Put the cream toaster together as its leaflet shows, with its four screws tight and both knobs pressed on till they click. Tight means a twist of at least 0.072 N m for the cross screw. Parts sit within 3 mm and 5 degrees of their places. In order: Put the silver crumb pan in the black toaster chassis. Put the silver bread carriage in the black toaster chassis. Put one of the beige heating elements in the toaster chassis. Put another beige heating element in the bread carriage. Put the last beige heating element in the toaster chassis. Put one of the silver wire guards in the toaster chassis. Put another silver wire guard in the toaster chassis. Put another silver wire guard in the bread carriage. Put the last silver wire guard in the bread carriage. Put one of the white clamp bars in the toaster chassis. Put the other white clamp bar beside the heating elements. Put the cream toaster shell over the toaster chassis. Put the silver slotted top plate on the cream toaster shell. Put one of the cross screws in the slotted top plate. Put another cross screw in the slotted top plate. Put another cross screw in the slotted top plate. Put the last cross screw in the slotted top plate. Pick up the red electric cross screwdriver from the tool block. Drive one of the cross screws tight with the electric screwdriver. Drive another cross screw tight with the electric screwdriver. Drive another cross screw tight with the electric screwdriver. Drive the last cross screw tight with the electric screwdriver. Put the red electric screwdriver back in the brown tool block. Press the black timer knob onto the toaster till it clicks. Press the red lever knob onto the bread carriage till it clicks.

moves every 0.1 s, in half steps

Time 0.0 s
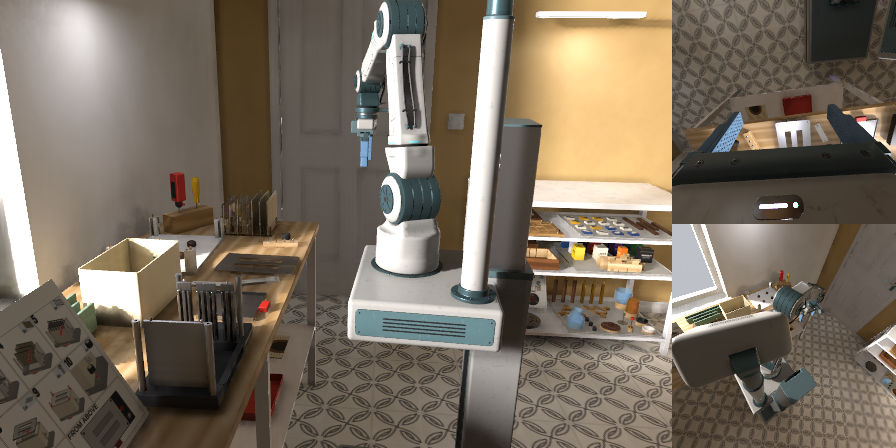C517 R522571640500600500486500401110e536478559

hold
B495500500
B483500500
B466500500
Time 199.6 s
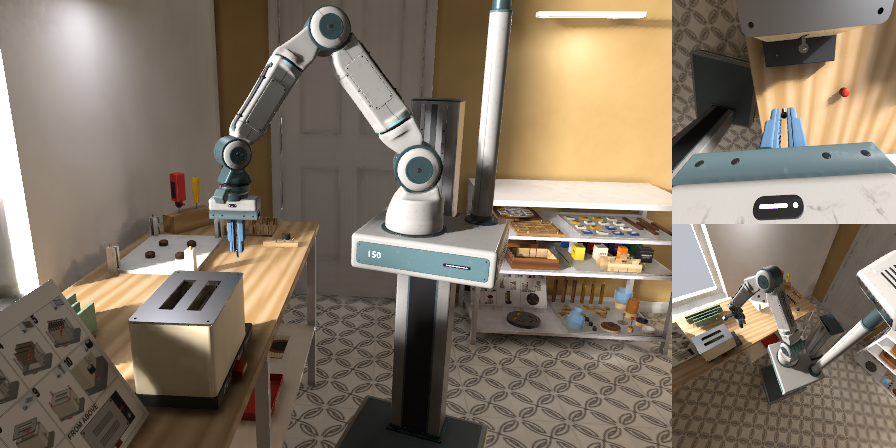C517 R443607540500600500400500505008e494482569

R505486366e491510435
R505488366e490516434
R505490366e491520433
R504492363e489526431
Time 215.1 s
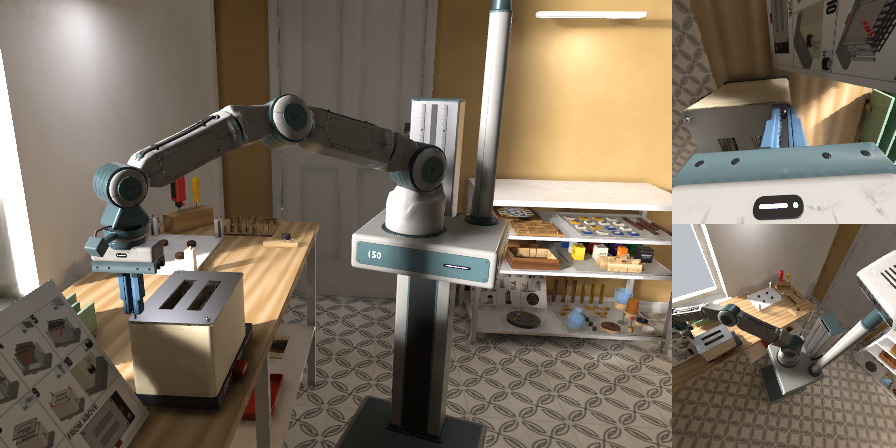C517 R412610464501600499400501505008e474529523

hold
R500502500
R500498500
R501496498
R500496496
hold
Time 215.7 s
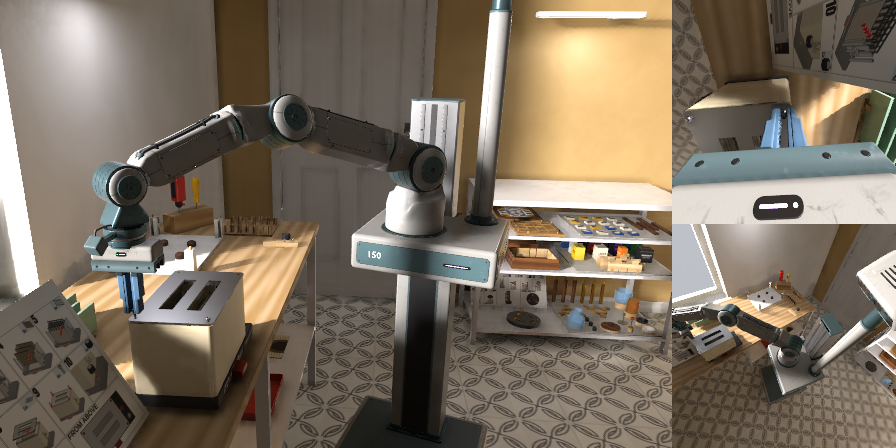C517 R412609464501600499400501505008e474529523

R501502498
R500504500
R500506500
R500506500
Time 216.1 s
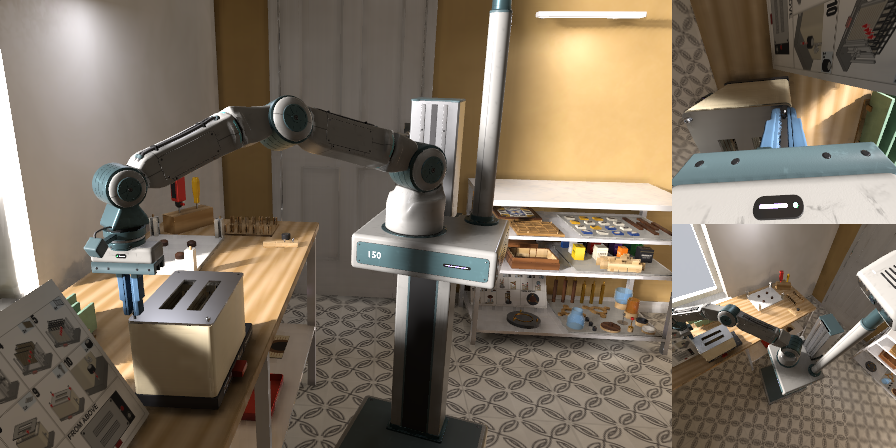C517 R412610464501600499400501505008e474530523

hold
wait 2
R500504500
R500508500500500500514
R500508500500500500511
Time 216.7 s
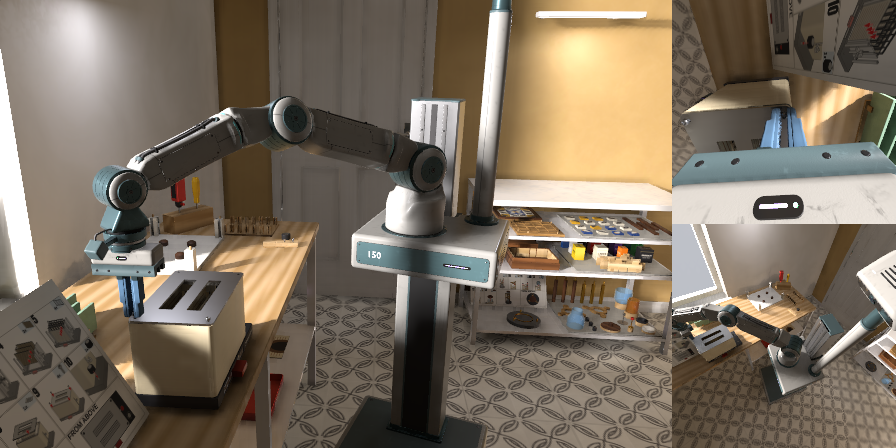C517 R412611464501600499400501505017e474530523

hold
hold
hold
hold
R502480511
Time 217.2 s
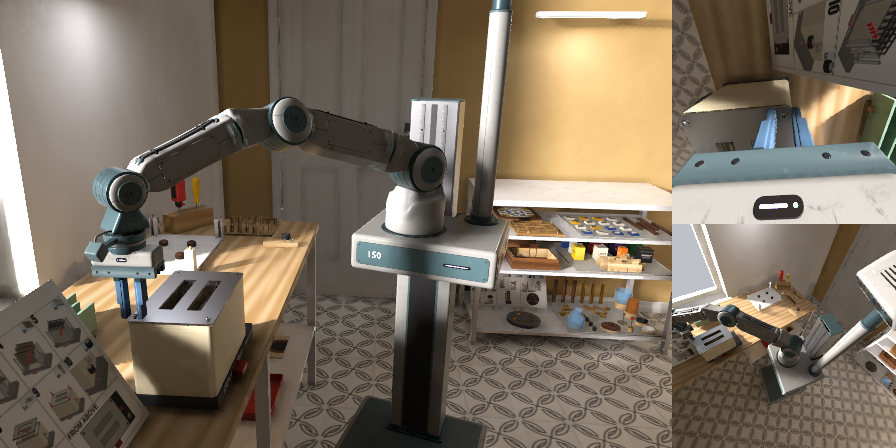C517 R412611464501600499400501505019e473530523

R504464527500500500503
R510468566
R518488606
R522498630e506406594
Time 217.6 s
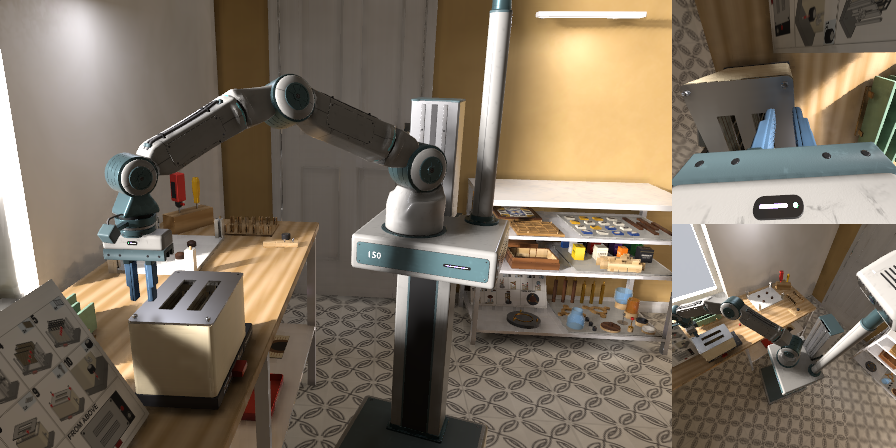C517 R414607475501600499400501505022e475517532

R523498635e509418594
R524500634e513430587
R525500632e519438581
R525502632e522448578
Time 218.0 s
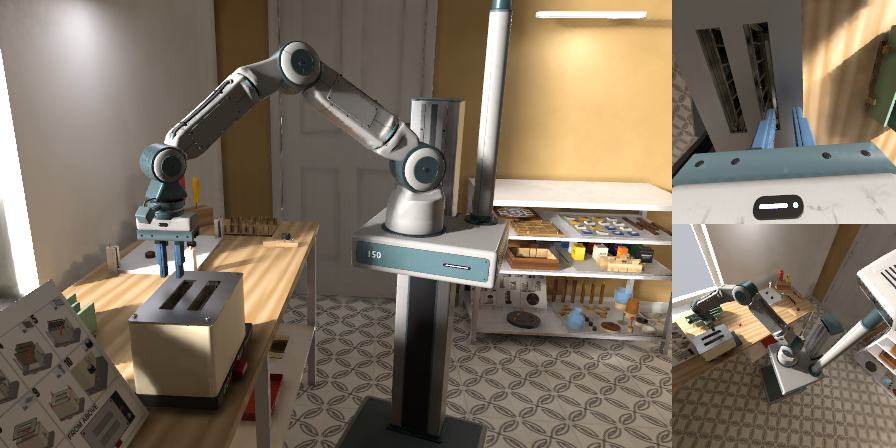C517 R419606503500600499400500505022e478501550

R525504632e521456575
R522508633e520462572
R522510633e521468571
R522512633e520474569
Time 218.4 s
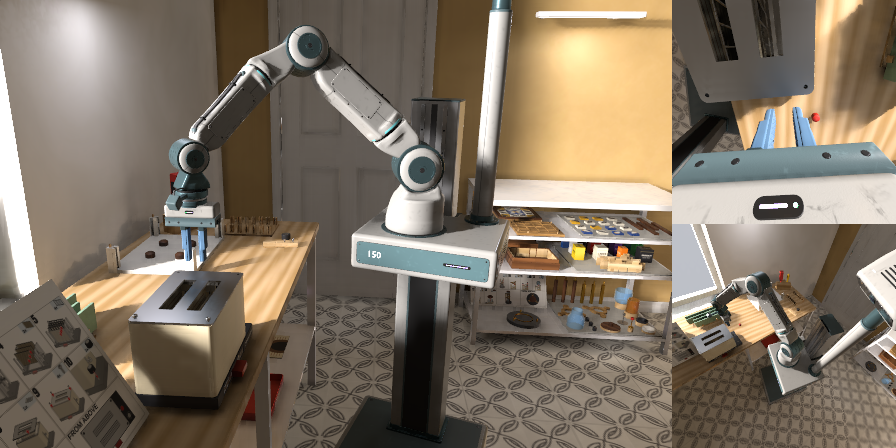C517 R424608530500600499400500505022e482493565

R523514631e521478568
R523516631e517484566
R523520631e517490566
R523522631e515494566
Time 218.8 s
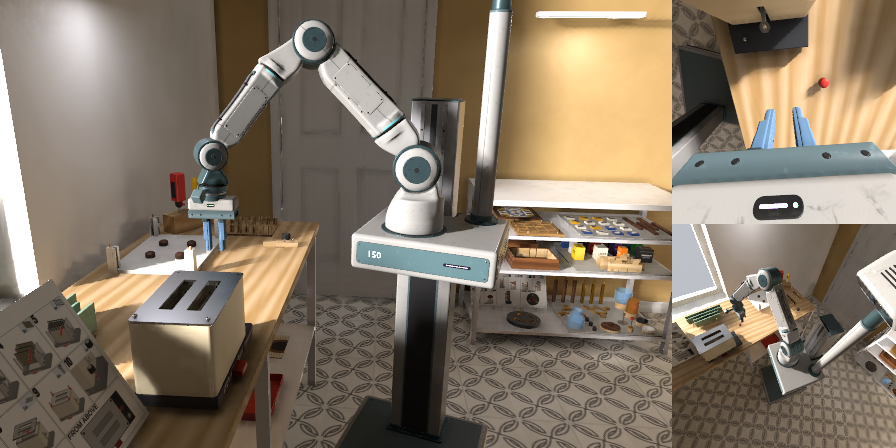C517 R428611557500600499400500505022e486489579

R523522631e515498566
R523522631e515502566
R523524631e514506568
R523524631e514510571
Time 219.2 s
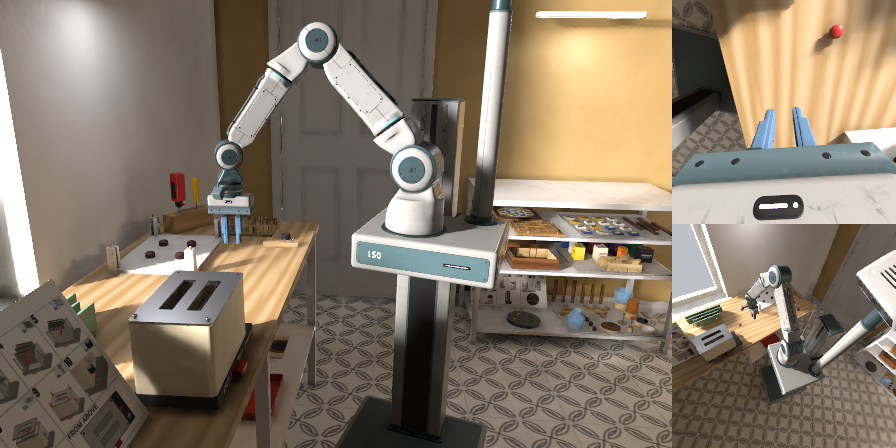C517 R433616583500600499400500505022e489489593

R523522631e515512569
R523522631e517516570
R523522631e519520571
R523524631e520524572
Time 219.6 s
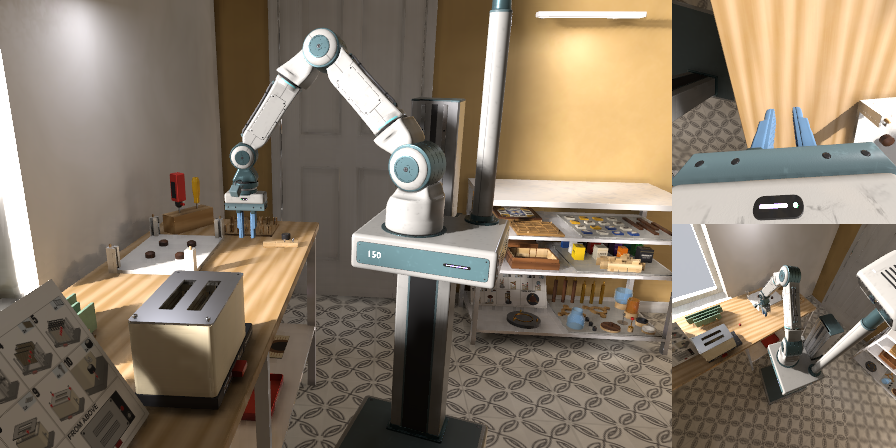C517 R438620610500600499400500505022e493493608

R523522631e520526572
R524522629e523530572
R523522631e524534570
R522524630e525540568
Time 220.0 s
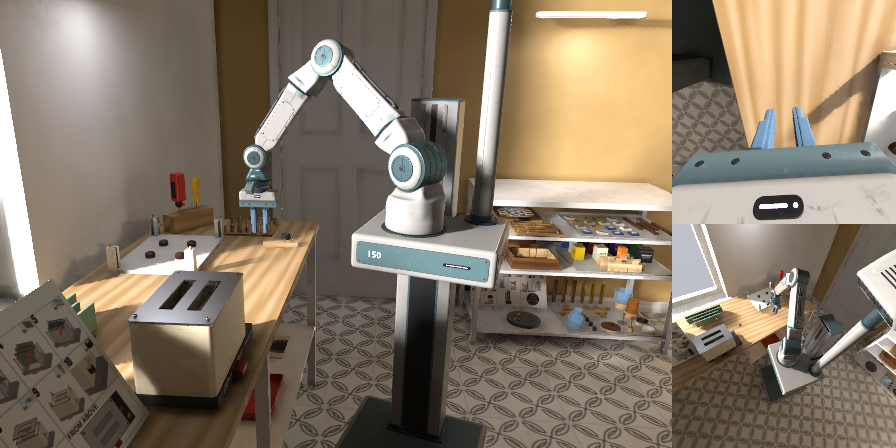C517 R443625637500600499400500505022e498499623

R522522630e525542568
R524522629e525546566
R523522631e526550564
R523524631e525558561
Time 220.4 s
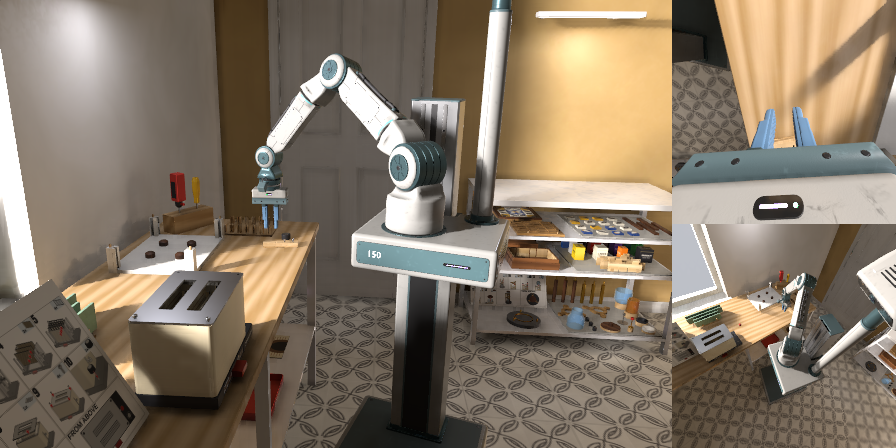C517 R447629660500600499400500505022e503508637

R522524630e523562557
R522530625e521570553
R521536616
R516544586
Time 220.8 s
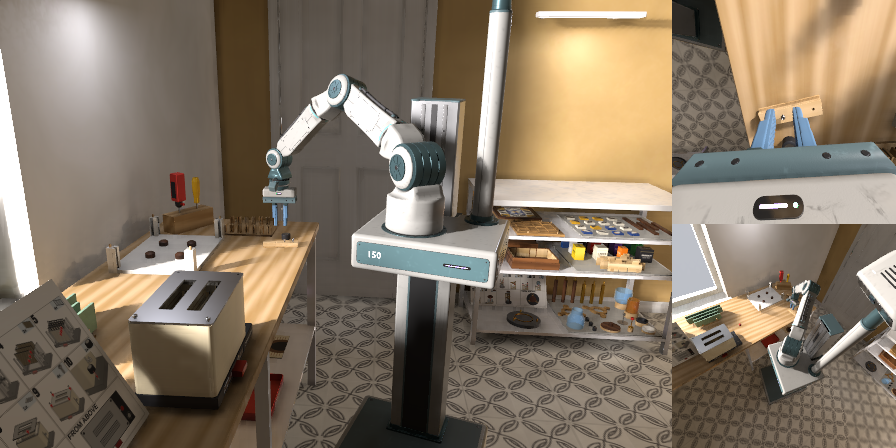C517 R451635686500600499400500505022e507523648

R510544556
R503530525
R502512508
hold
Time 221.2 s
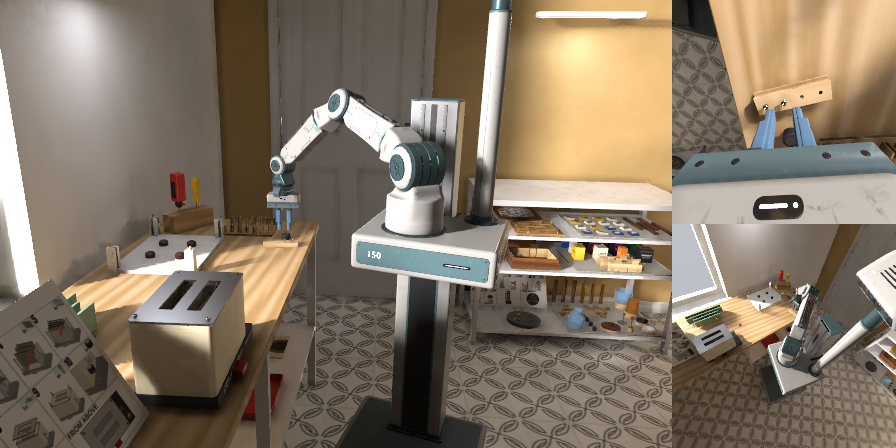C517 R453642697499600499400499505022e507531651

hold
hold
hold
R500522500
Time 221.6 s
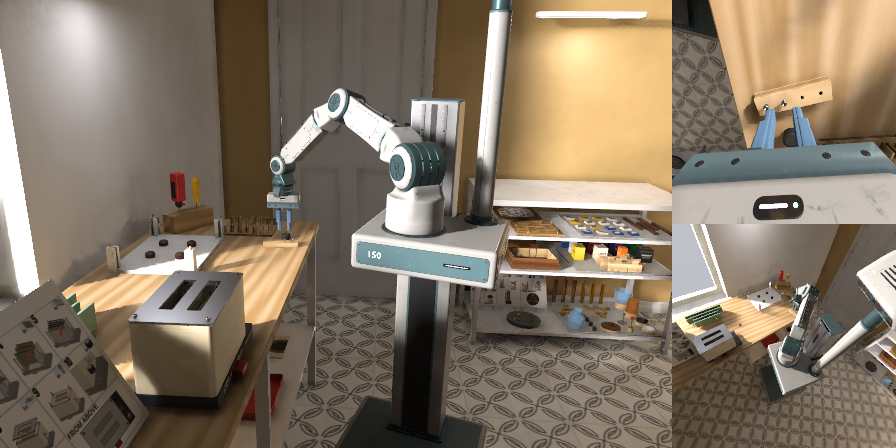C517 R453642697499600499400499505022e507531651

R500542500
R500552500
R500542500
R501526498
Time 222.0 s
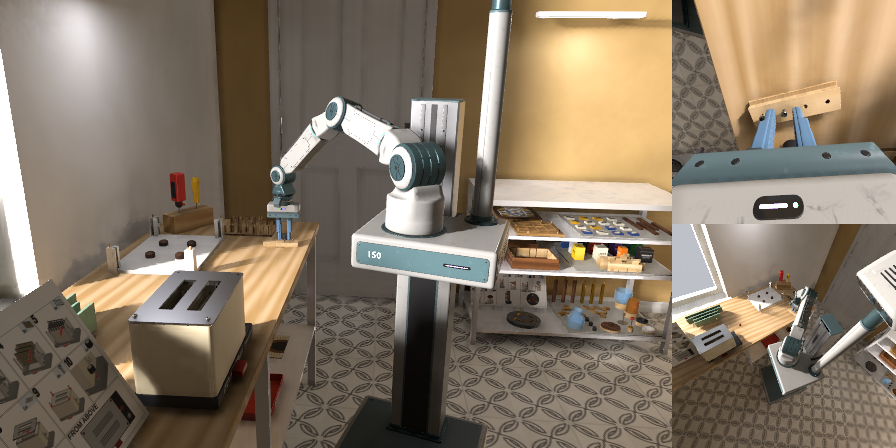C517 R453652697499600499400500505022e506537652

R500510500
hold
hold
R500500500500500500478
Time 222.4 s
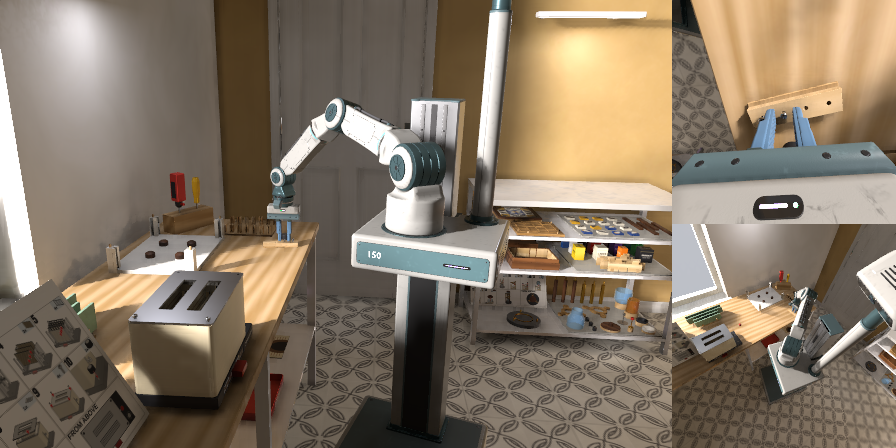C517 R453652697499600499400499505021e505538652

hold
hold
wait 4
R500476500
R499450494e514462497
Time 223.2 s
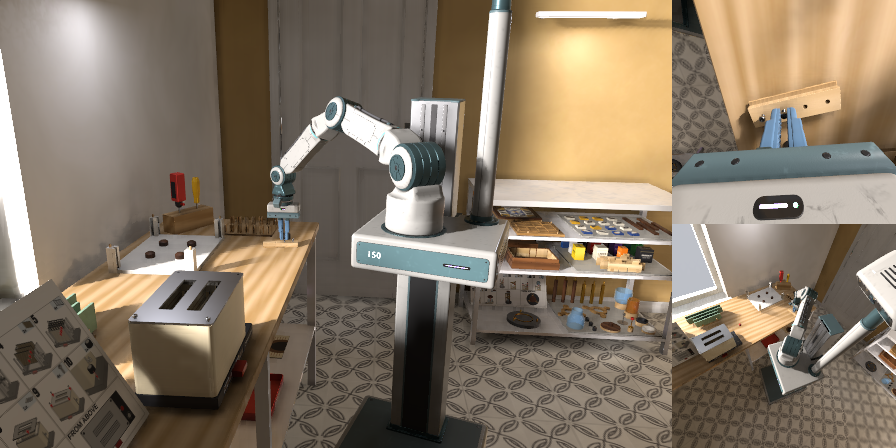C517 R453651697499600499400500505008e505537652

R495424471
R488416440
R480420412
R477432395
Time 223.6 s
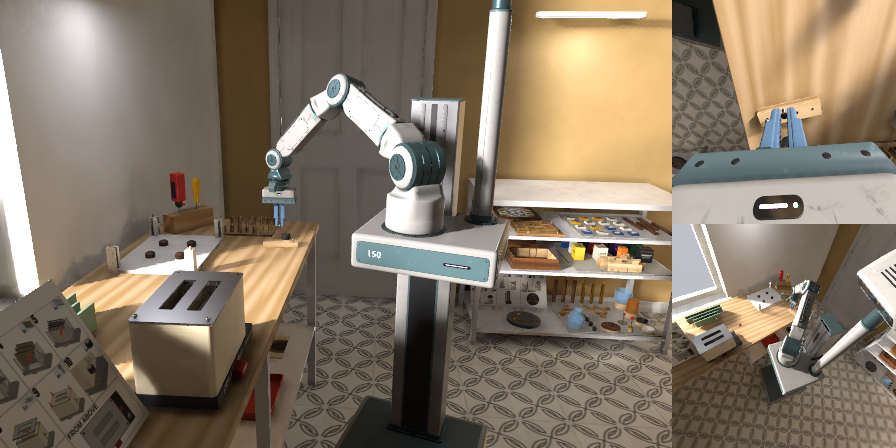C517 R450634683499600500400499505008e507520646

R476452385e488428448
R473466379
R473476374
R473476374
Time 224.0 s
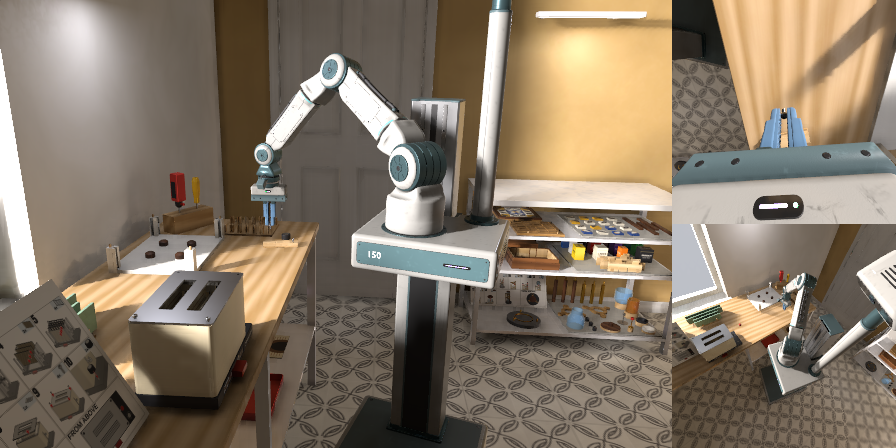C517 R446627662500600500400500505008e503507634

R472478373e477456440
R473478374e478462441
R472478376e478464438
R473476374e475466434
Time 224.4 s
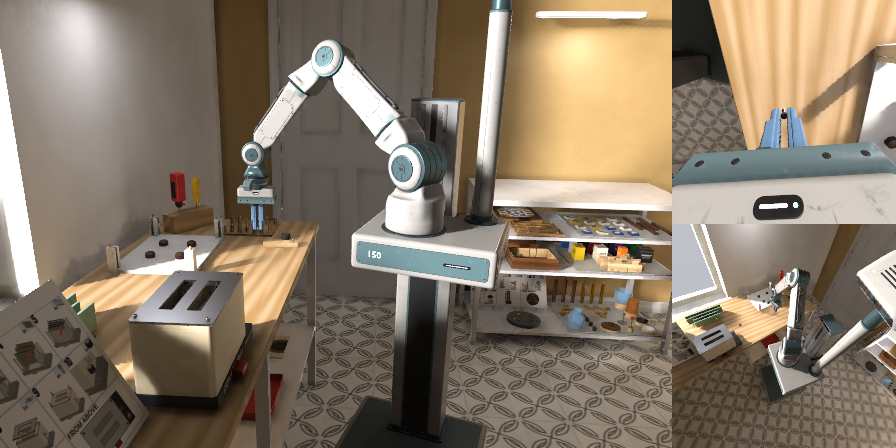C517 R440623636500600499400500505008e498498622

R472476373e476470433
R473476374e478474434
R473476374e481478433
R473476374e481482433
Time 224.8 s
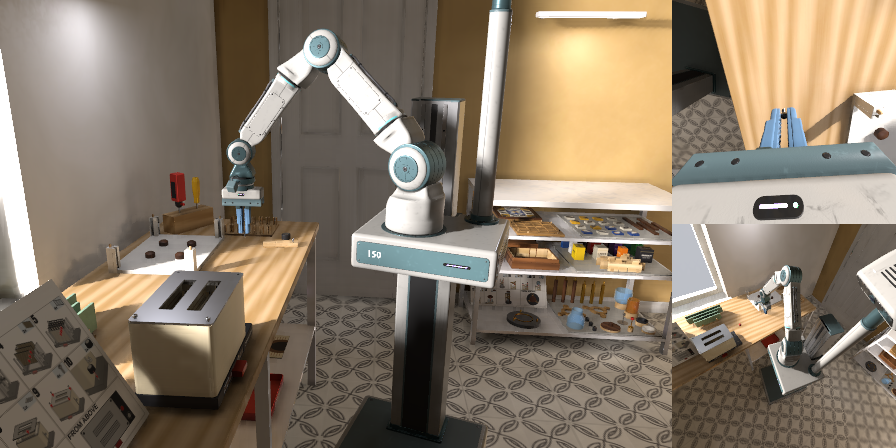C517 R434617607500600499400500505008e493492608

R473478374e481486433
R471478375e481488433
R471478375e481492436
R473476374e483496437
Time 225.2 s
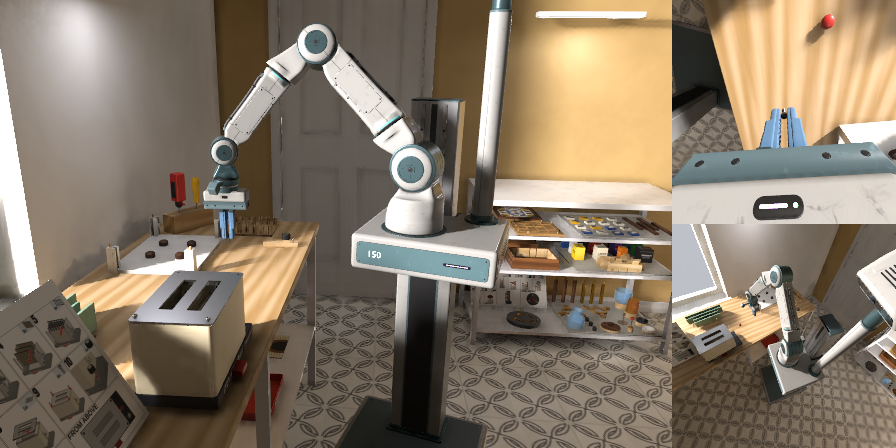C517 R428613582500600499400500505008e489490594

R473476374e483498437
R472476373e483502437
R472478373e481506436
R473478374e482510439
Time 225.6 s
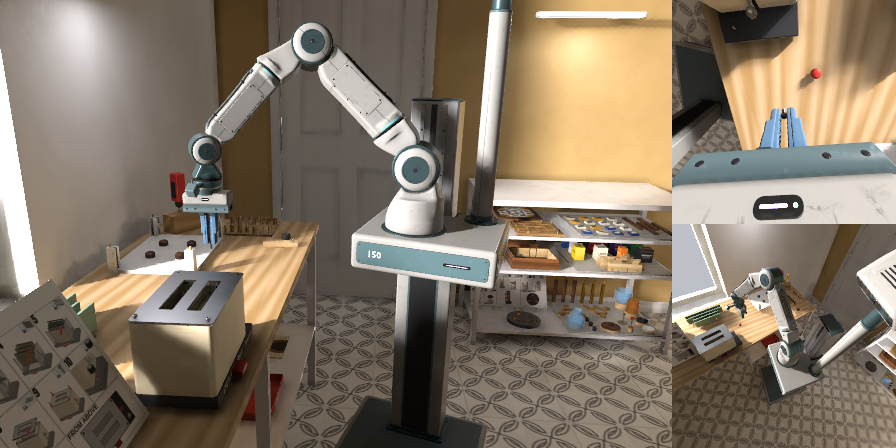C517 R423608556501600499400501505008e485490581

R473476374e482512439
R473478374e480518438
R472480376e479522437
R475486382e478526438
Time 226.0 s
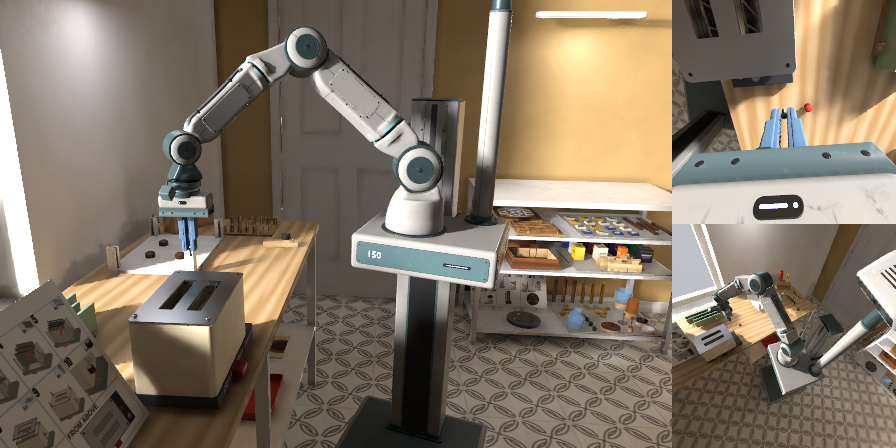C517 R417604530501600499400501505008e481494568

R481500410e480526449
R487516442e482526465
R493516474e489516484
R496506491e496506495
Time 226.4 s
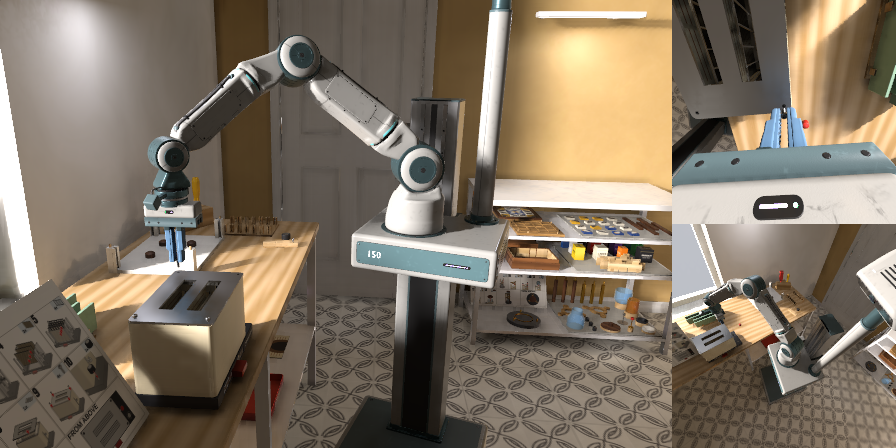C517 R415606520501600499400501505008e477499560

R500500500
hold
hold
R500506500
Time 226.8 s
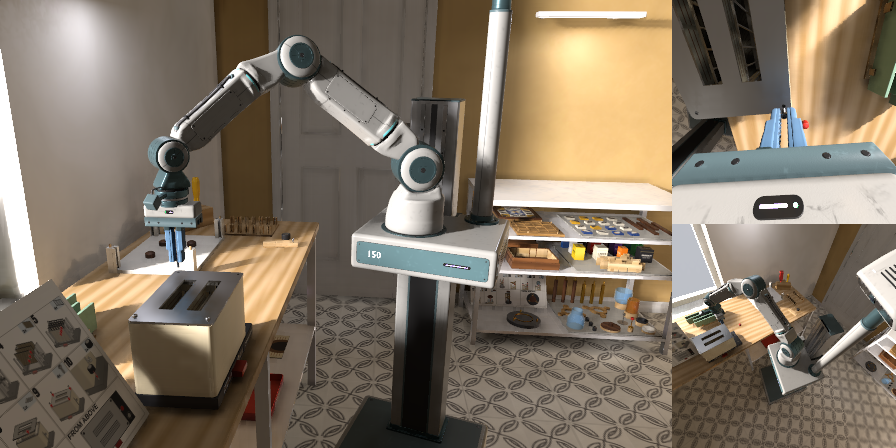C517 R415606520501600499400501505008e477499560

R502512501
R500512500
R500510500
R500508500
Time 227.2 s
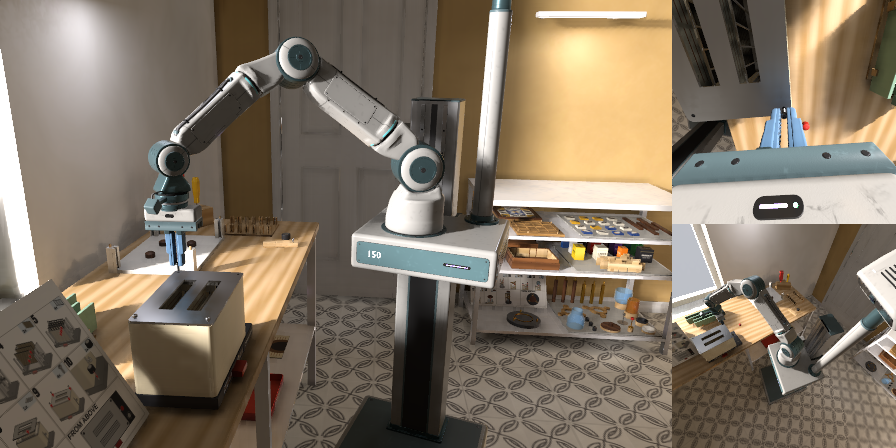C517 R415608520501600499400501505008e476500560

R500508500
R500508500
R500510500
hold
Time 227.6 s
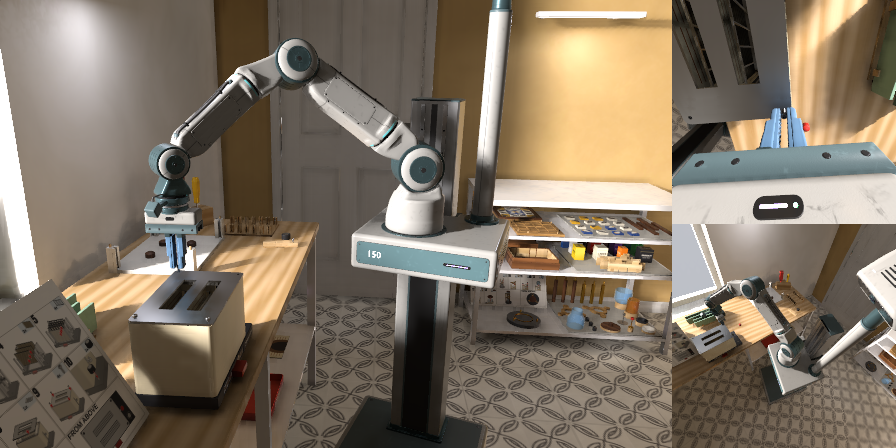C517 R415609520501600499400501505008e476501559

hold
R500502500
R500498500
R503496499
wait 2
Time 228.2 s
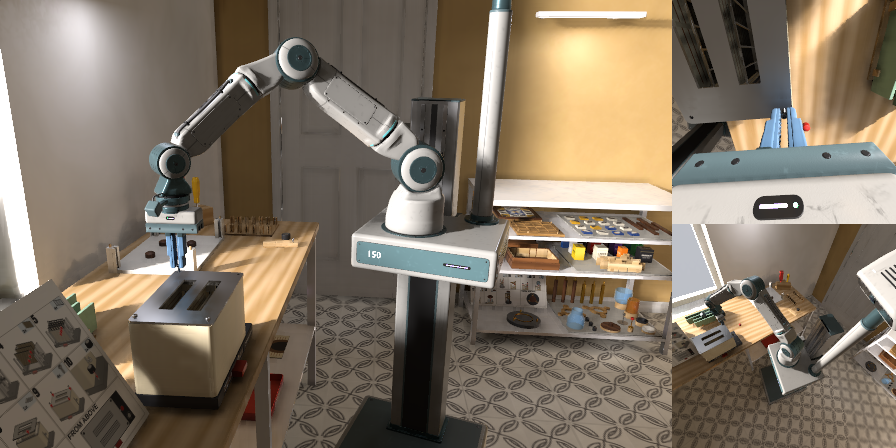C517 R415609520501600499400501505008e476500559

R502500501
R502504501
R502508501
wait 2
R500502500
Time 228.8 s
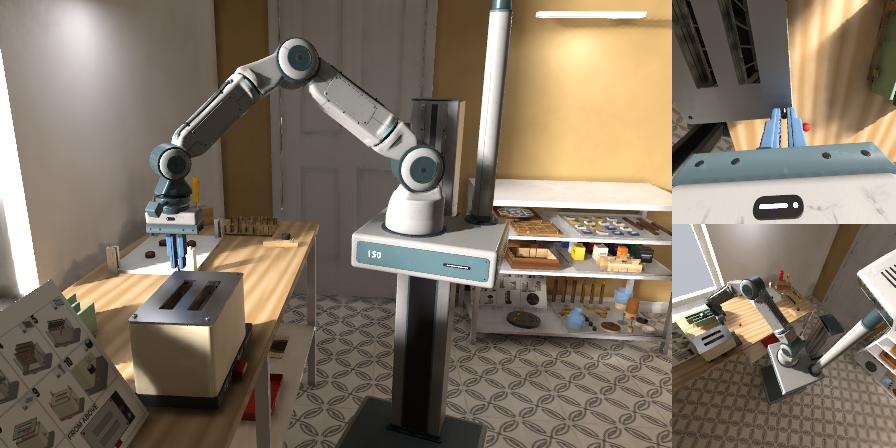C517 R415609520500600499400500505008e476500559

R500498500
R498496499
R496496500
hold
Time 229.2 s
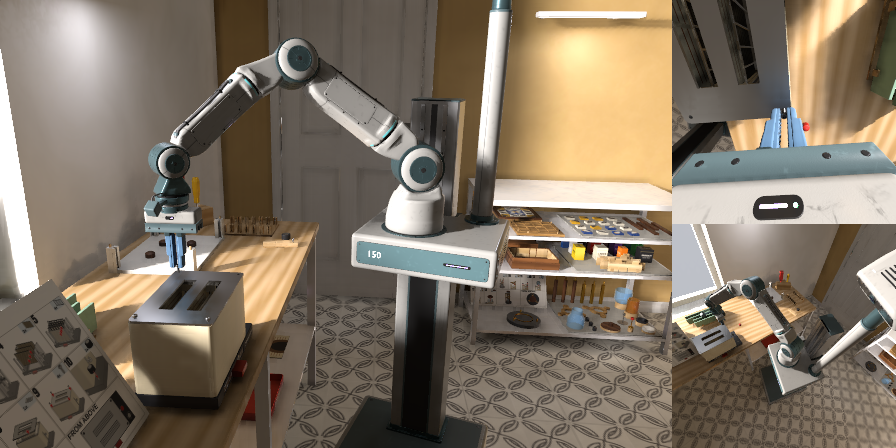C517 R415609520501600499400501505008e476500559

hold
R500504500
R500508500
hold
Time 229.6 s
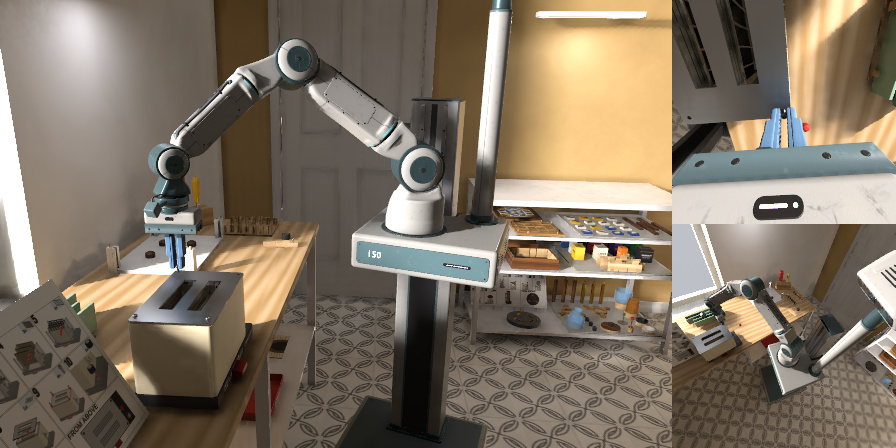C517 R415609520501600499400501505008e476501559

hold
R500502500
R500498500
R501496498
R504496498
hold
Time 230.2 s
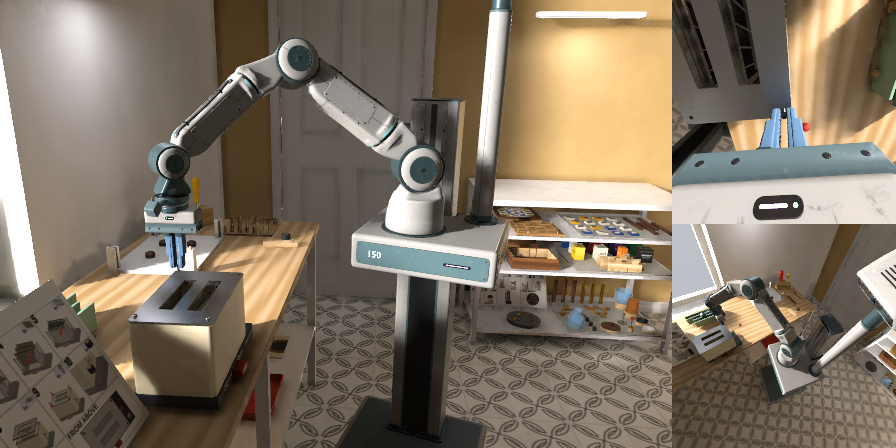C517 R415609519501600499400501505008e476500559

hold
R500504500
R500508500
hold
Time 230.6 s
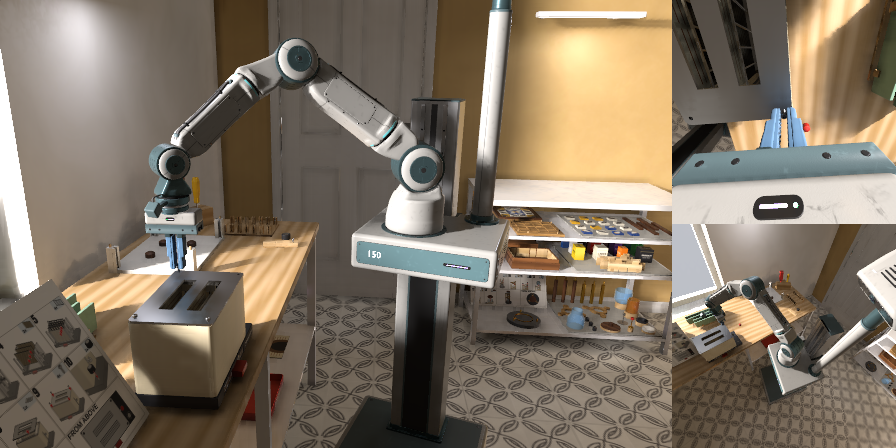C517 R415609519501600499400501505008e476501559

hold
R500500500
R500498500
R499496502
R500496504
R500498504
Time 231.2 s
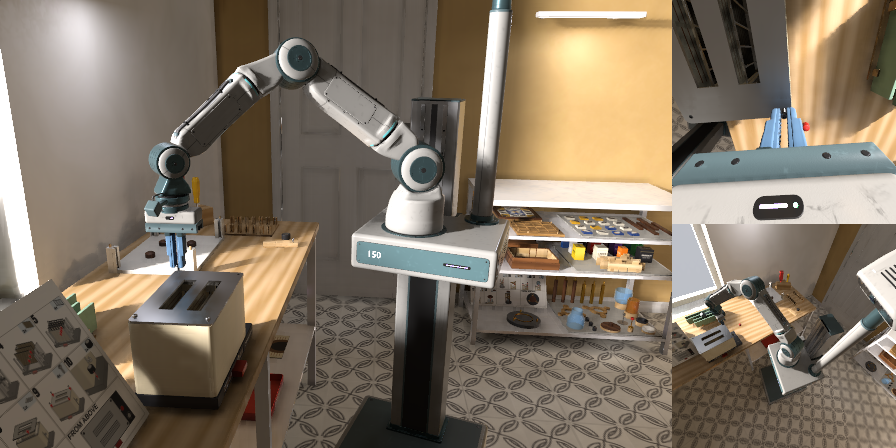C517 R415609520501600499400501505008e476500559

hold
R499504502
R499508502
hold
R501504503
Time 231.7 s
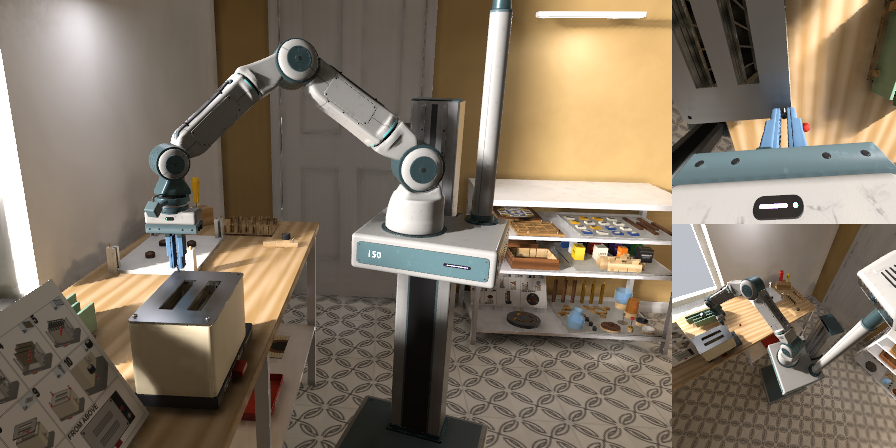C517 R415609520501600499400501505008e476501559

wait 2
R501502503
R501498503
R503496502
hold
R503498502
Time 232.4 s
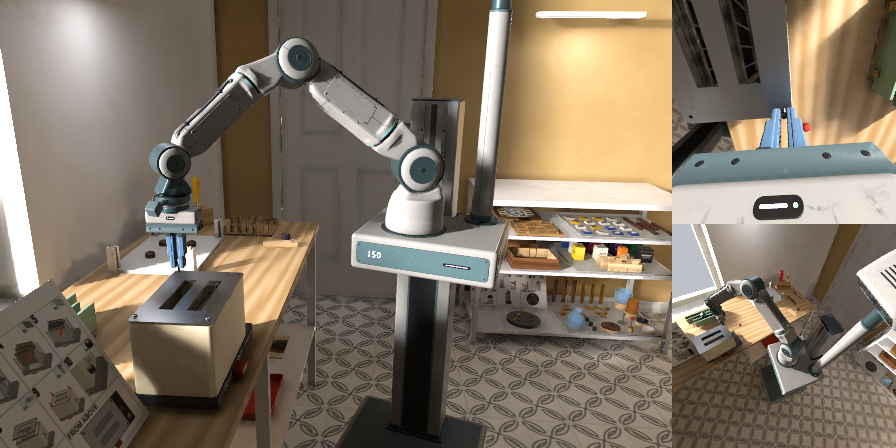C517 R415609520501600499400501505008e477500559

hold
R502504501e497504505
R502508501
hold
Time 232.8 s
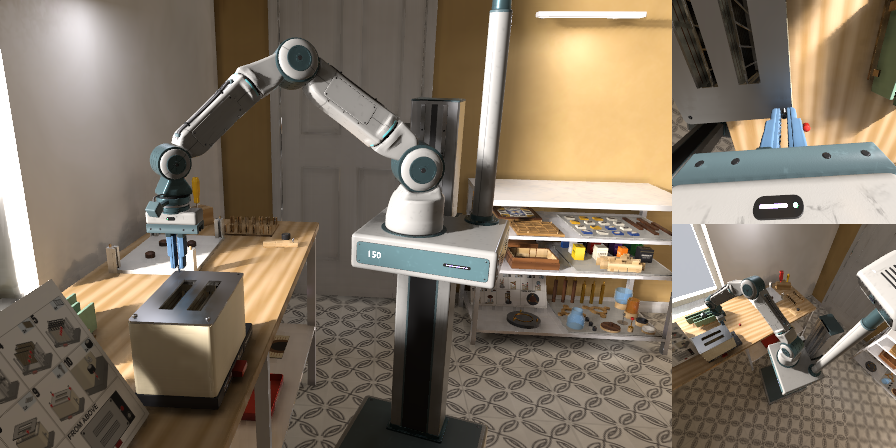C517 R415609520500600499400500505008e476500560

hold
R502502501
R502498501
R497496501
R493496500
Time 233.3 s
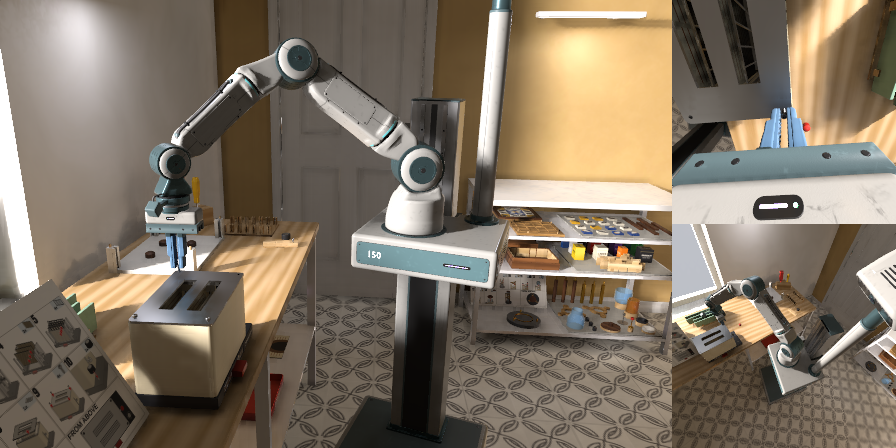C517 R415609520501600499400501505008e476500560

hold
hold
R500504500
R500508500
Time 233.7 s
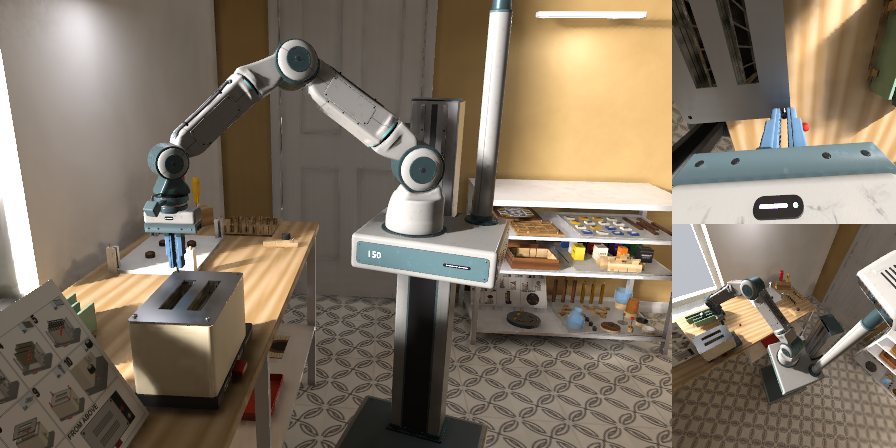C517 R414609520501600499400501505008e476501560

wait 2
R500502500
R500498500
R501496498
R500496496
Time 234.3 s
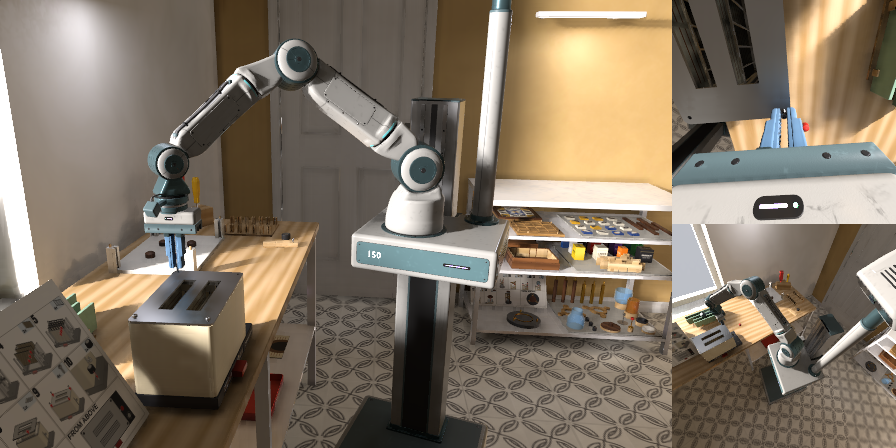C517 R414609520501600499400501505008e476501560

hold
R501502498
R500504500
R500508500
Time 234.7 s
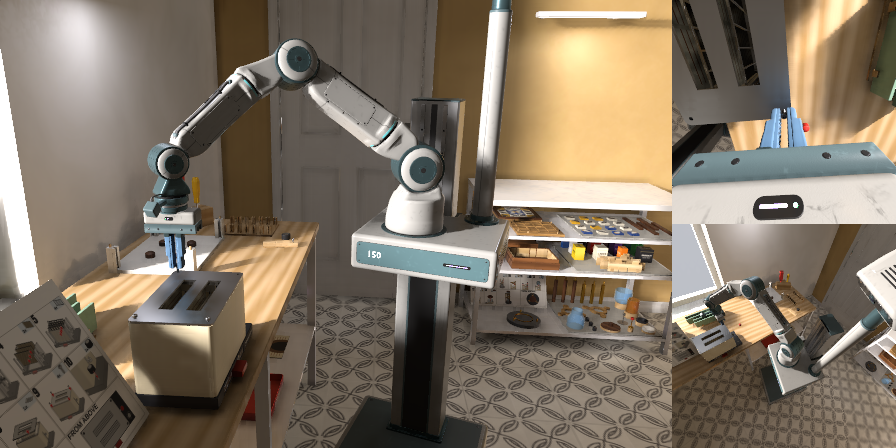C517 R415609519501600499400501505008e476501559

hold
hold
hold
R500504500
R500508500500500500514
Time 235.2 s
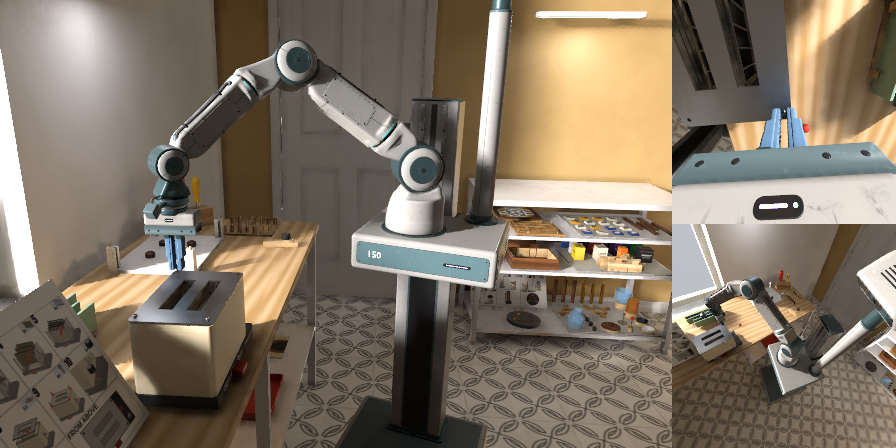C517 R415610519501600499400501505008e475501559

R500508500500500500511
hold
hold
hold
hold
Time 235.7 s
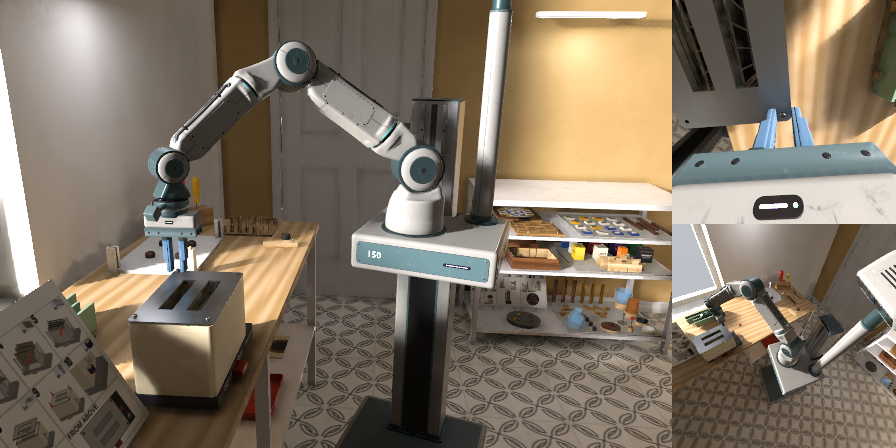C517 R415611519501600499400501505019e475502559

R504482509
R507466526500500500503
R516472567
R525496606e524464563
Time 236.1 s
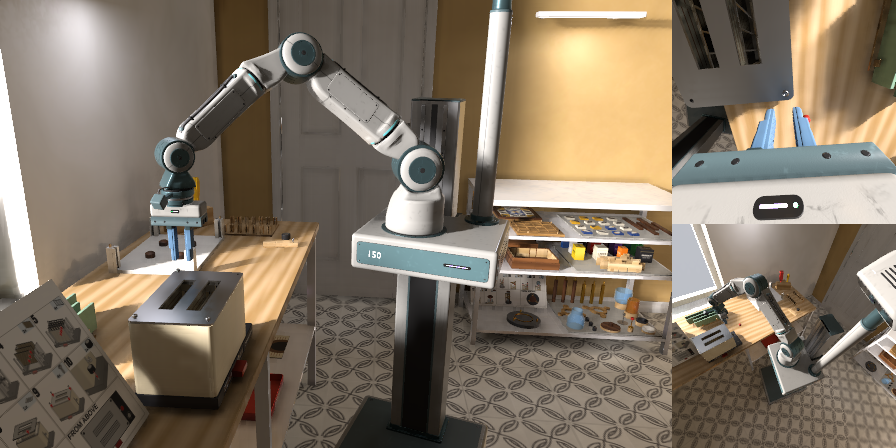C517 R417607528501600499400501505022e478497563

R532514629e524468574
R534520633e522476573
R535522631e523480569
R534522629e522484566
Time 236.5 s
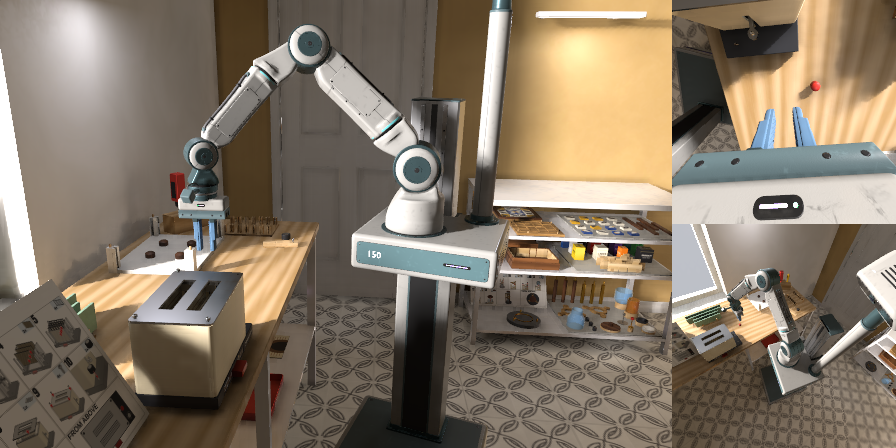C517 R423610552500600499400500505022e483492577

R534522629e522488566
R534522629e522494566
R533522630e522498566
R533522630e521500568
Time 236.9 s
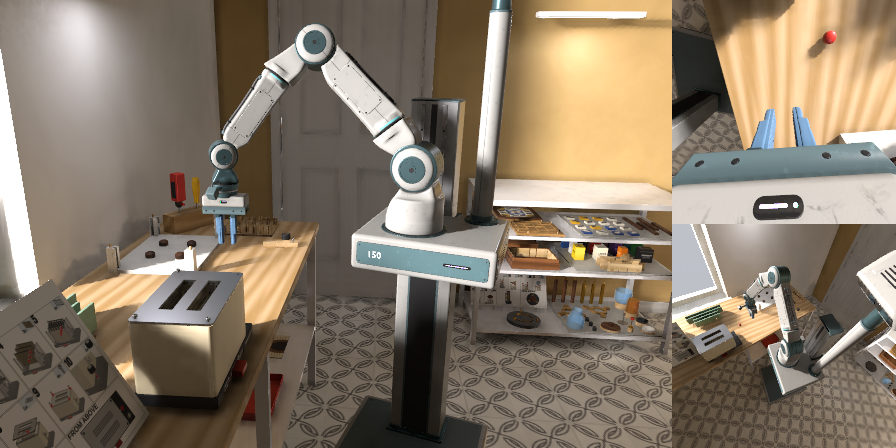C517 R430615578500600499400500505022e488490591

R533522630e521504568
R535524631e521508571
R535524631e523512572
R533522630e524516570
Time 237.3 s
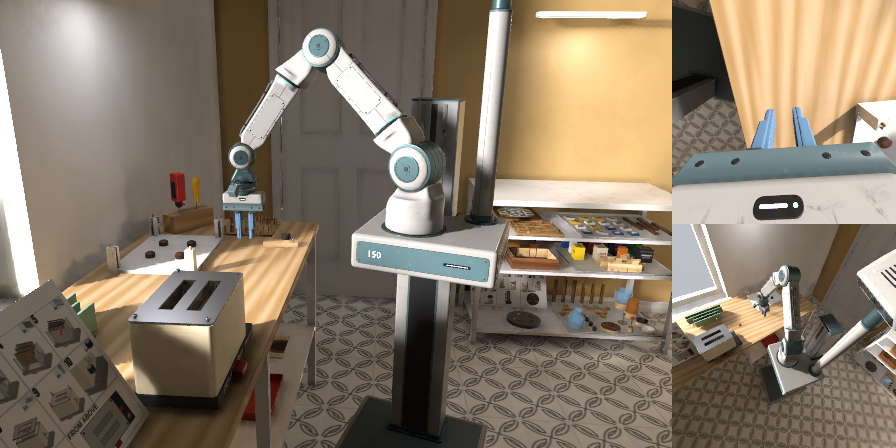C517 R437620608500600499400500505022e492492605

R533522630e527520569
R533524630e528524572
R533522630e529526570
R533522630e529530570
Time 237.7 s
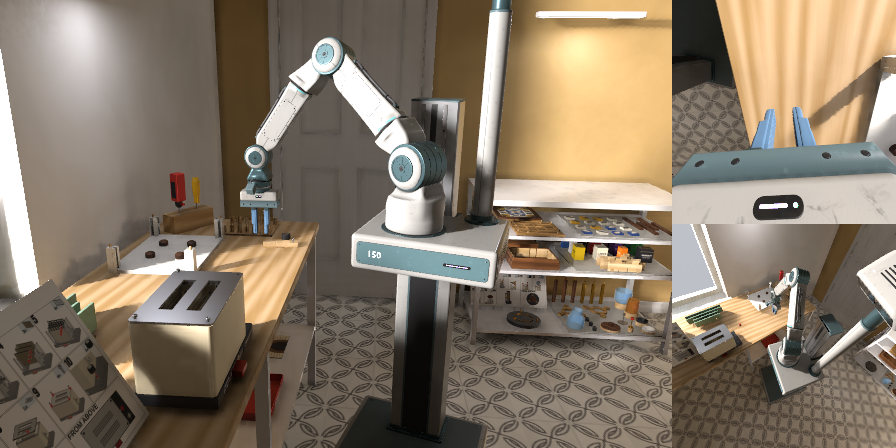C517 R443624631500600499400500505022e498497620

R534522629e533534568
R534522629e533538568
R533524630e532542565
R533522630e533546564
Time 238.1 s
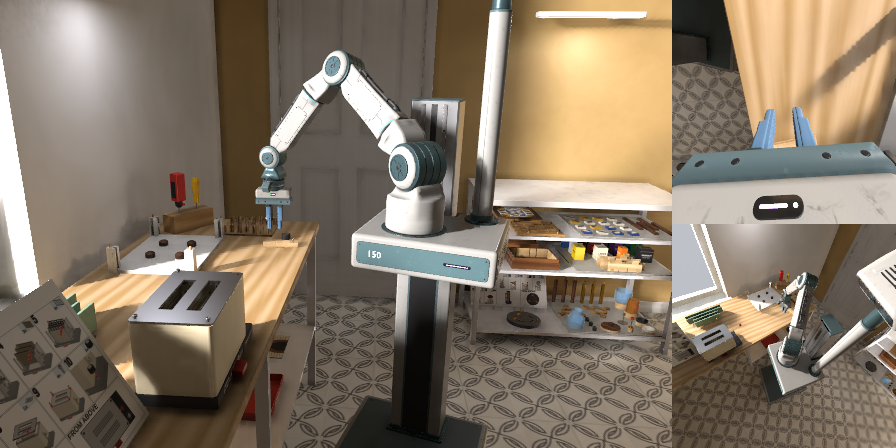C517 R451629661500600499400500505022e505504634

R533524630
R534524629
R532528625
R530536616e523572553
